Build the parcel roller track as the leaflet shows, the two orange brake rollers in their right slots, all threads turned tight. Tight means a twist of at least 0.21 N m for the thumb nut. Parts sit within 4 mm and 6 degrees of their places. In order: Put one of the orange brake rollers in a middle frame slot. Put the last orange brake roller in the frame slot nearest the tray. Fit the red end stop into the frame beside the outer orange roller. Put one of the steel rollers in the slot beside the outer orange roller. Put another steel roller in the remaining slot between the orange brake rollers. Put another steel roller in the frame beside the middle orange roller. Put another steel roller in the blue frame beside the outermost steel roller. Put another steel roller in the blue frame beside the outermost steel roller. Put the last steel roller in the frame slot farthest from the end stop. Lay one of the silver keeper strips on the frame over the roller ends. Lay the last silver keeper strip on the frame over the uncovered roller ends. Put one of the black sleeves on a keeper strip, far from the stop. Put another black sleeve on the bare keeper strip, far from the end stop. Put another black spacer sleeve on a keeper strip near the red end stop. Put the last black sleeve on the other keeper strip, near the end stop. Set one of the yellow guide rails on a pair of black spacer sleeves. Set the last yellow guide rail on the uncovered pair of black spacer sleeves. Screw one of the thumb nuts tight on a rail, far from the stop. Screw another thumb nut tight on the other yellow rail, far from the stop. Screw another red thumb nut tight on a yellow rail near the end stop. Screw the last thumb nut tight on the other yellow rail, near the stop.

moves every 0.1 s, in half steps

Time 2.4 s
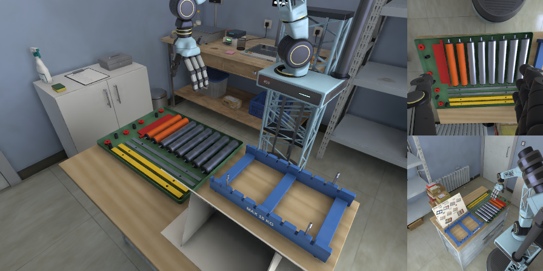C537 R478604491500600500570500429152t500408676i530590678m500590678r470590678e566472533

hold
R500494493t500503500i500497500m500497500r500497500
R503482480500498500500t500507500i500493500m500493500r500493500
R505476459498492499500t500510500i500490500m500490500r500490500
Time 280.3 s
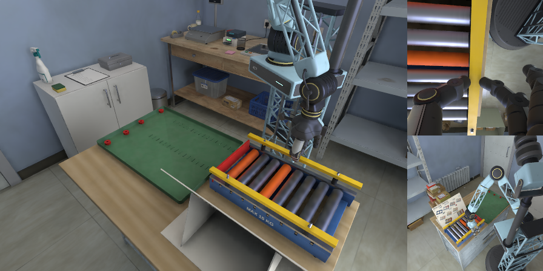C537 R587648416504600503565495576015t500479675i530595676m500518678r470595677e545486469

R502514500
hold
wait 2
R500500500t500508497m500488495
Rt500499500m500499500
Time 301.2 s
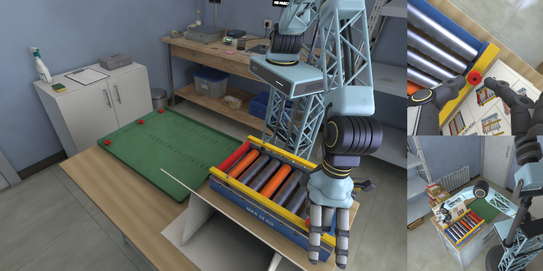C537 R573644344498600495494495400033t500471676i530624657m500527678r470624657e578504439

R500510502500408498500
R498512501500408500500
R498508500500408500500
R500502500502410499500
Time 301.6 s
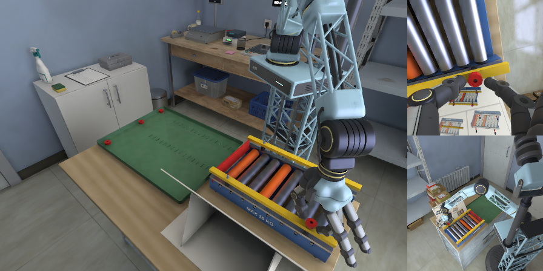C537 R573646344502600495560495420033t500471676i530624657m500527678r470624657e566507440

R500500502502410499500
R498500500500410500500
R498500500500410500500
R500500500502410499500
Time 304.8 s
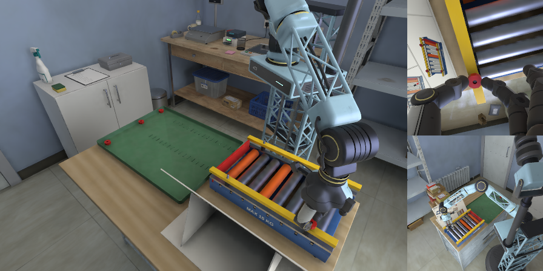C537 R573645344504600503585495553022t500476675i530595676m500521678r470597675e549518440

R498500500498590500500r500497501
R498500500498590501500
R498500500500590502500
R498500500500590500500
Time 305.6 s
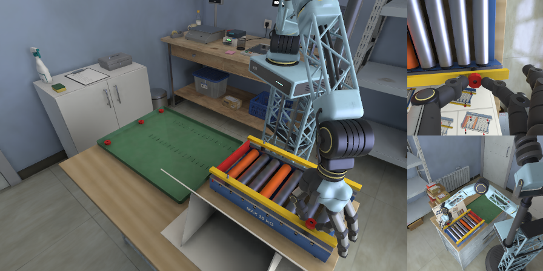C537 R573645344503600496568495427022t500476675i530595676m500521678r470594676e566507440

R496500499500592500500
R498500501500594502500
R498500501500594502500
R498500501500594502500
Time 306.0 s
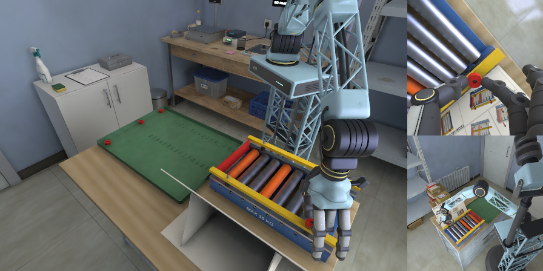C537 R573646344499600495495495400022t500476675i530595676m500521678r470594676e577505439

R498500501500594502500t500508497m500488496
R498500501500594502500
R498500501500594500500
R498500501498594500500
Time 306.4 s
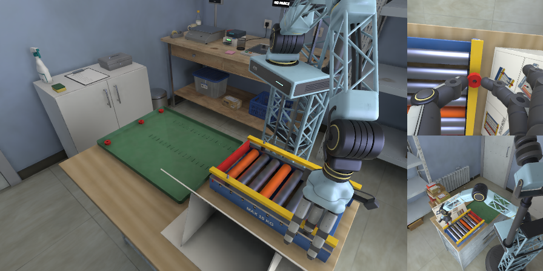C537 R573646344496600497430495428022t500475675i530595676m500520677r470594676e589505437

R498500501500594502500
R498500501500596502500
R498500501500596502500
R498500501500594500500
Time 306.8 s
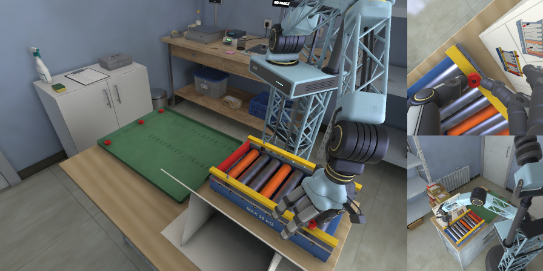C537 R573645344494600500400494493021t500475675i530595676m500519677r470594676e599508435

R498500500500594500500e546524489
R498500500500594502500
R500500500500594502500m500491497
R498502500500594500500
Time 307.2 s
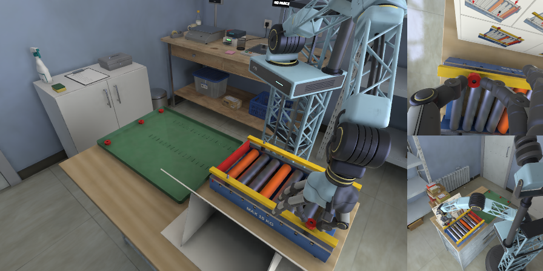C537 R573645344495600503415494553021t500475675i530595676m500519677r470594676e608513433

R498502500498594500500
R498500500498594501500
R498500500500594502500
R498502500500594500500t500507498m500492497r500501500
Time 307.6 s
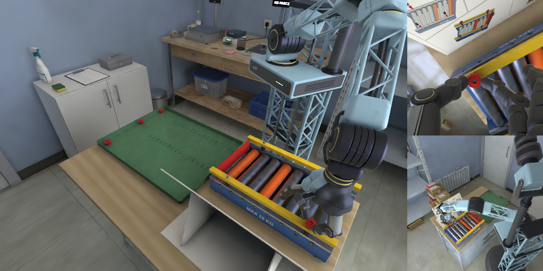C537 R573645344498600505471495596021t500476675i530595676m500520678r470594676e614517431

R498502500500566500500t500504499i500505498m500495499r500506497
R498502501500526500500i500509496r500509496
R498502501500504500500i500510495r500510495
Ri500508496m500493498r500508496
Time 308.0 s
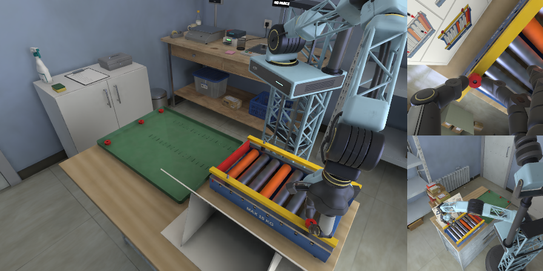C537 R573645344500600505510495599022t500476675i530602673m500521678r470602673e616519431

Rt500503499m500494498
Rt500501500i500499500m500497499r500499500
Rt500499500i500495502m500501500r500496502
Ri500496502
Rt500499500m500501500
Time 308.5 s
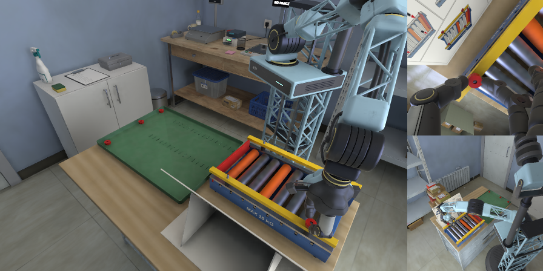C537 R573645344500600505510495599024t500475675i530602672m500523678r470603672e616519431

Rt500499500m500501500
Rt500498500m500502500
Rt500496500m500504500
Rt500496500m500503500
Ri500503499r500503499
Rt500499500i500512493m500502500r500512493
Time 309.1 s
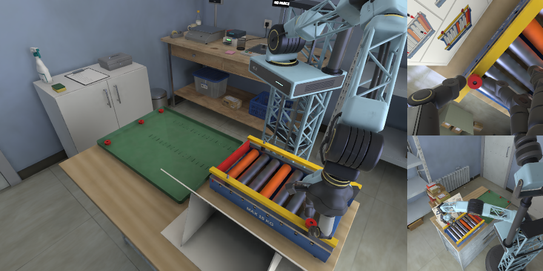C537 R573646344500600506509494599032t500471675i530603672m500526678r470603672e616519431

R502498500500472500500i500516489m500501500r500516489
R502498500500432500500i500514490r500513490
R500498500500410500500t500500501i500511491r500511491
R500498502502406500500i500507494r500507494
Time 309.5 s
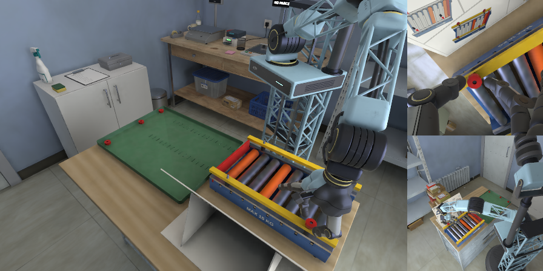C537 R573646344497600505468494594033t500471675i530620661m500527678r470619661e613516431

R502498500502406500500r500505496e480482507
R501500502500406498500i500503498
R501500502500406498500
R500492502500406500500
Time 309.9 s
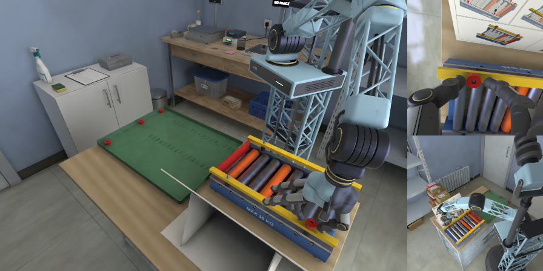C537 R573646344495600503413494550033t500471676i530625657m500527678r470624657e607512433

R502486500500406500500
R501486502500406500500
R498494501502406500500
R500498502502406499500
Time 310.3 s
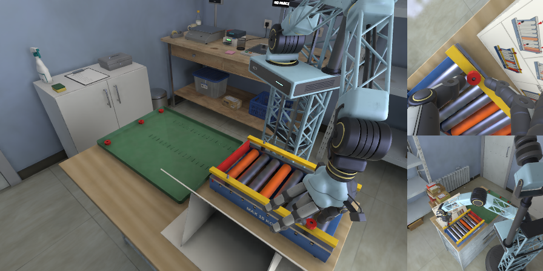C537 R573643344493600499402493480033t500471676i530625657m500527678r470624657e599507436

R500500502500406498500
R498500501500406498500
R500498502500406500500
R500498500500406500500
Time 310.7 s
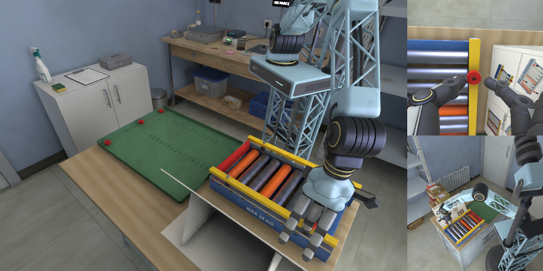C537 R573644344496600496440494420033t500471676i530625657m500527678r470624657e587504438

R500498502502406499500e451498506
R498500501502406499500
R500504500500406498500
R500510502500408498500
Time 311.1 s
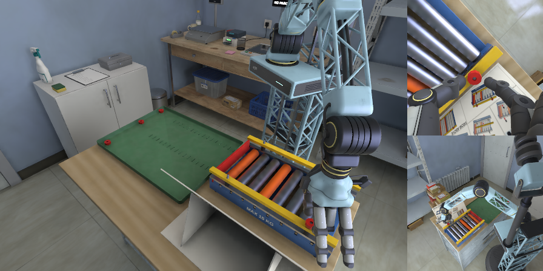C537 R573644344499600495508495400033t500471676i530625657m500527678r470624657e576504439

R498512501500408500500
R498508500500406500500
R500504500502406499500
R498500501502408499500
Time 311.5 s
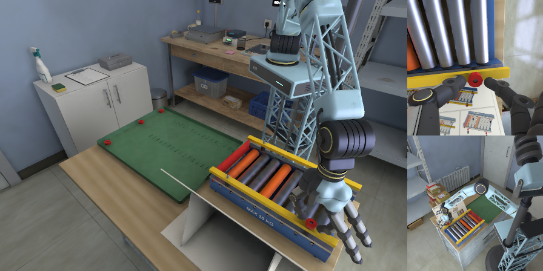C537 R573646344503600497572496430033t500471676i530625657m500527678r470624657e564508440

R498498500500408498500
R500500500500410500500
R500500500500410500500
R502500499500410498500
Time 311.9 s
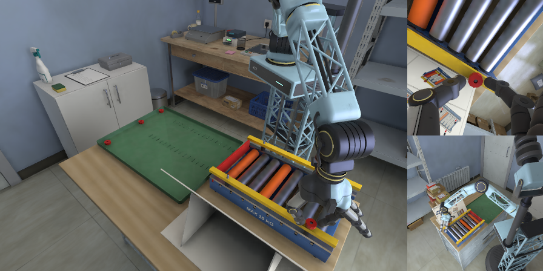C537 R573645344504600499600496493033t500471676i530625657m500527678r470624657e555513440

R500500500502410499500
R500500500502410500500
R502502500500410500500
R500500500500410500500
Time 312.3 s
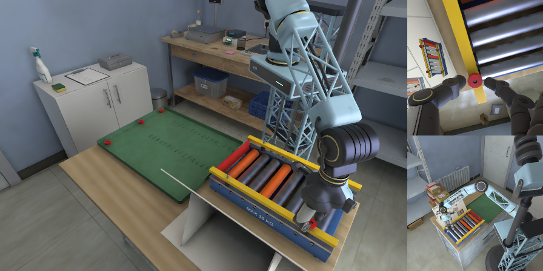C537 R573645344504600503581495558033t500471676i530625657m500527678r470624657e547518440

R500500500500410500500
R500500500500410500500
R502502500502412500500t500501500m500499500
R502502500502438500500t500505500m500495500e480524499
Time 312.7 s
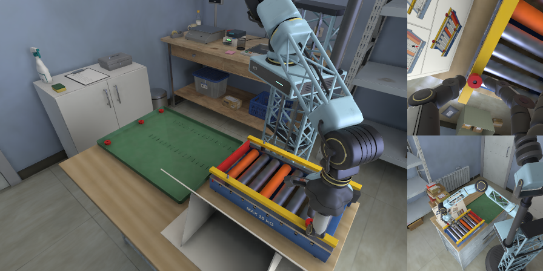C537 R573646344501600505526495596033t500471676i530625657m500527678r470624657e543524439

R500500500500474500500t500506500m500494500
Rt500502499m500497499
Rt500507497i500497502m500489496r500496503
Rt500510496i500493506m500484494r500493506
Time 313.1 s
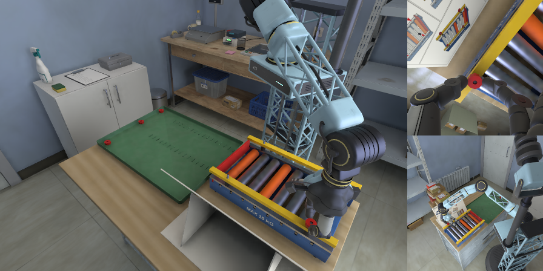C537 R573646344500600505515495599025t500475676i530624658m500523678r470623658e541525439

Rt500512496i500493506m500483494r500492506
Rt500513496i500492506m500481493r500492506
Ri500492506r500492506
Ri500492506r500492505
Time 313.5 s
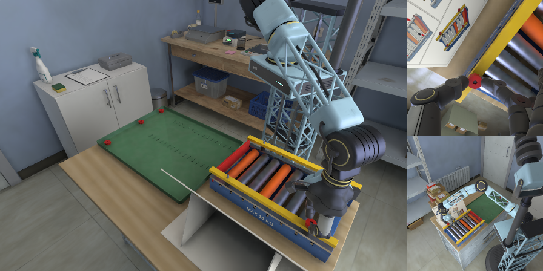C537 R573646344500600505515495599022t500476675i530614665m500521677r470614665e541525439

Ri500492505m500482493r500492505
R502498500500502500500t500511496i500492505m500483494r500492505
R500500500500528500500i500492505m500484494r500492505
R500500502500564500500t500510497i500492505r500492505
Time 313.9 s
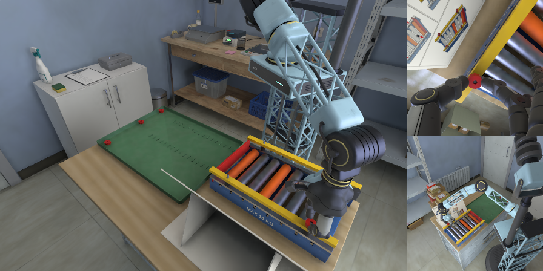C537 R573646344500600505523495597022t500476675i530605671m500522677r470604672e542525439

R500498502498586500500i500494503r500491504
R500500500498592500500
R500498500500590500500
R500498500500590500500i500497501m500485495r500499501
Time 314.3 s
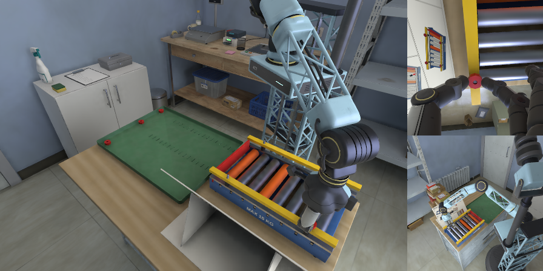C537 R573646344504600504578495562022t500476675i530599675m500522677r470595676e546520440

R500500500498590500500i500496501
R500498500498590500500i500496501
R500498500500592500500t500509497
R498500500500592502500
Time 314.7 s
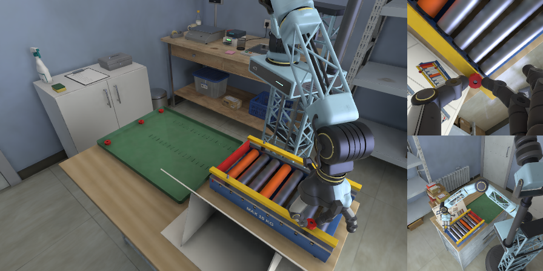C537 R573646344505600500600495497022t500476675i530594676m500522678r470595676e552514440

R498500500500590502500m500486495r500499500
R498498500498590500500t500508497m500487495
R498500500498590500500m500487496
R498498500500590502500
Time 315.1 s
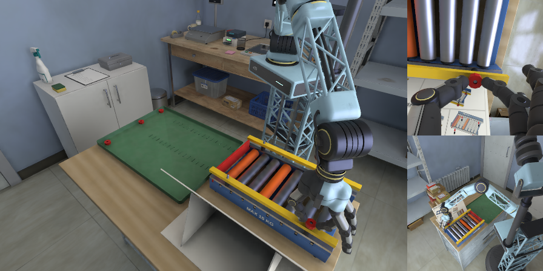C537 R573646344504600496575495434022t500476675i530594676m500522678r470594676e561509440

R498500500500590502500
R498500500500590502500
R496498499500592500500
R496500499500592500500
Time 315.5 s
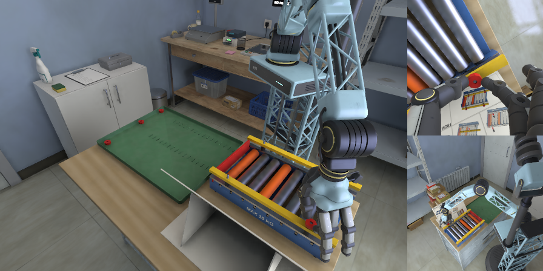C537 R573646344501600495525495403022t500476675i530594676m500522678r470594676e572506439

R496500501500594502500
R496500501500594502500
R496500501500594502500
R496498501500594502500
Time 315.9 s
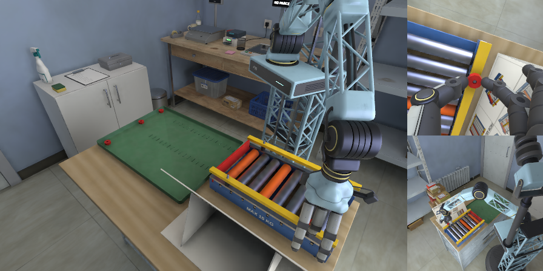C537 R573646344497600496448495415022t500475675i530594676m500521678r470594676e584505437

R498500501500596502500m500489496
R498500501500596502500
R495500503500594502500
R495500503500594502500
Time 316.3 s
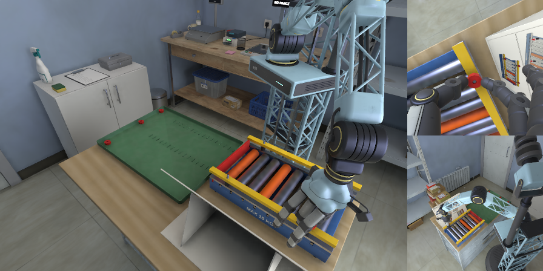C537 R573646344495600499404494471022t500475675i530594676m500521678r470594676e595507435

R498498501500594502500
R498500501500594502500
R498500501500594500500
R498500501500594500500t500510497m500488496
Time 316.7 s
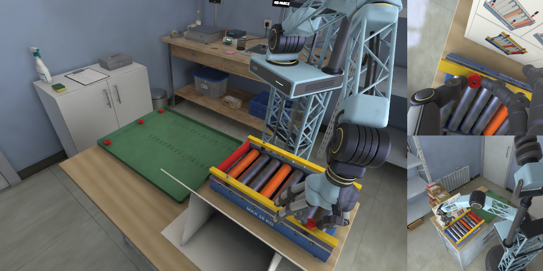C537 R573646344495600502409494542022t500475675i530594676m500521677r470594676e604511433

R498500501500594502500t500511497
R498500501500594502500
R498500501500594500500t500510497
R498500501500594500500t500509497m500489496
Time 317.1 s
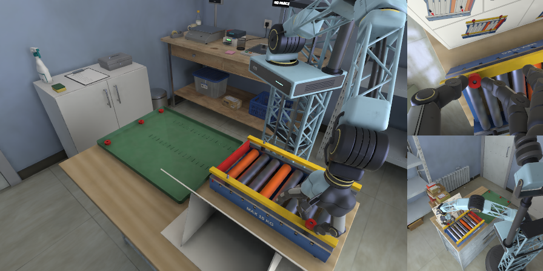C537 R573646344497600505459494591022t500476676i530594676m500521678r470594676e610515432

R498500501500594502500m500490496
R498500501498574501500t500508498m500491497
R498500501498536500500
hold
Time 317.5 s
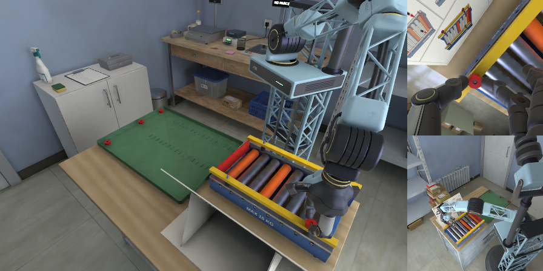C537 R573646344500600505510495599022t500476676i530594676m500522678r470594676e614518431

hold
Rt500505498m500493498
Rt500502499m500497499
Rt500499500m500501500
hold
Rt500499500
Rt500499500m500501500
Rt500496500i500504498m500503500r500504498
Rt500495500m500504500
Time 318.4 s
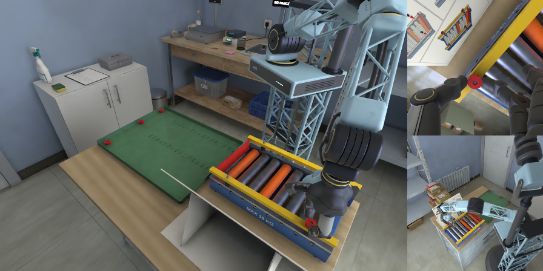C537 R573646344500600505510495599027t500473676i530595676m500524678r470595676e614518431

Rm500503500
Rt500498500i500514493r500513493
R502498500500494500500i500519490r500520488
R502496500502460500500i500516490r500519488
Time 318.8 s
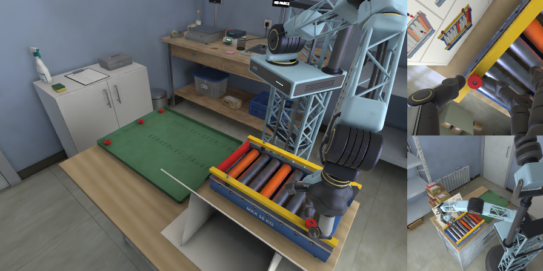C537 R573646344500600505508495600034t500470676i530609669m500527678r470608669e614518431

R500496500502424500500i500514490r500515489
R498496500500408500500i500505495r500509493
R500496502500404500500i500510491r500506495e480482507
R501498502500404500500
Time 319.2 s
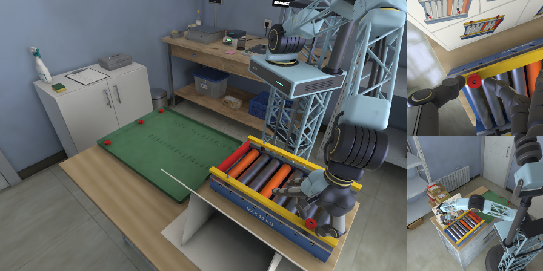C537 R573645344496600505446494584034t500470676i530618663m500527678r470623658e610514432

R501500502500406500500i500507494
R500496502502406500500i500503497r500501499
R500492502502406500500i500505496
R502488500500406498500
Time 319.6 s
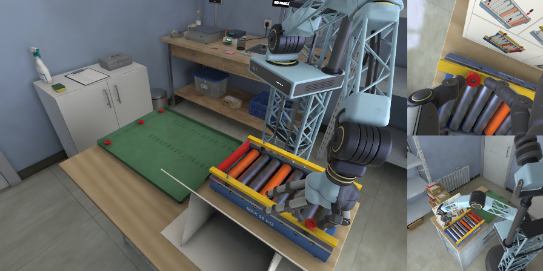C537 R573645344494600502404493527034t500470676i530621661m500527678r470624657e603510434

R500488502500406498500
R500494502500406500500
R500498502502408500500
R500500502502408499500
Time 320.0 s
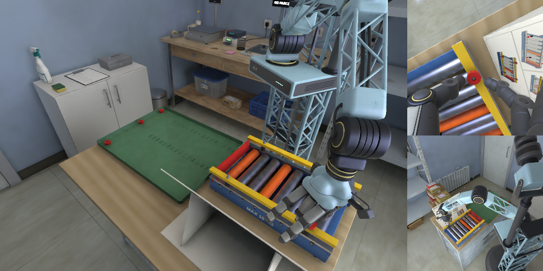C537 R573644344494600498410493458034t500470676i530624658m500527678r470624657e594505437

R498500501500406498500
R498498501500406498500
R500498500500406500500
R500500500500406500500
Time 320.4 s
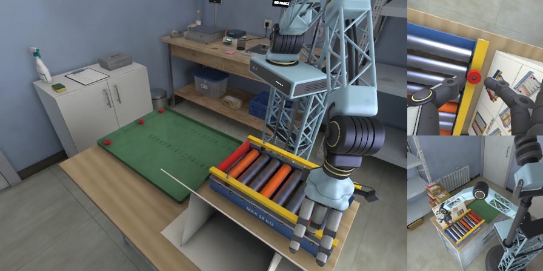C537 R573643344497600495460494408034t500470676i530624658m500527678r470624657e582504439

R500500502502406499500
R500504502502406499500
R498510500500406498500
R498512501500408498500
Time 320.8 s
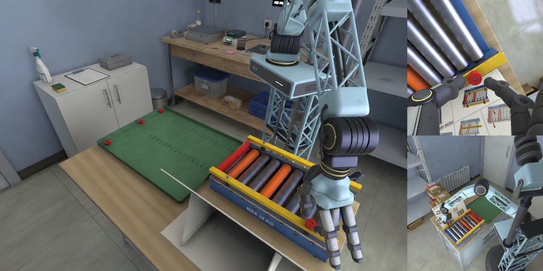C537 R573644344500600495531495405034t500470676i530624658m500527678r470624657e570506440

R498508501500408500500
R500502500500410500500
R500500500502410499500
R498500500502410499500
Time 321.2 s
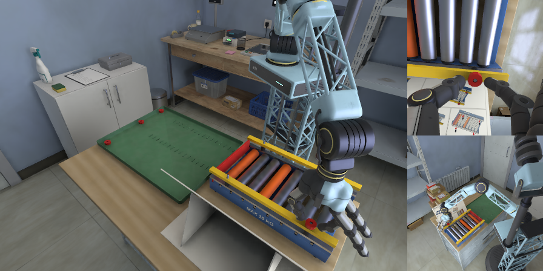C537 R573645344503600497585496447034t500470676i530624658m500527678r470625657e559510440

R498500500500410500500
R502500500500410500500
R502500500502410500500
R498500500502410500500
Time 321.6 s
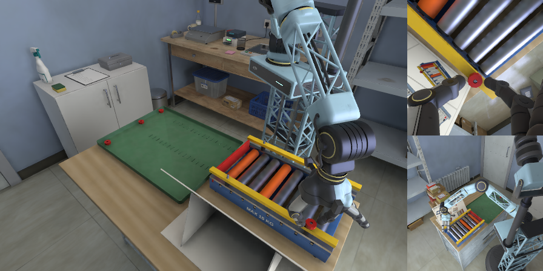C537 R573645344504600501599496513034t500470676i530624658m500527678r470624657e550515440

R500500500500410498500
R500500500500410498500
R500500500500410500500
R502500499502412500500
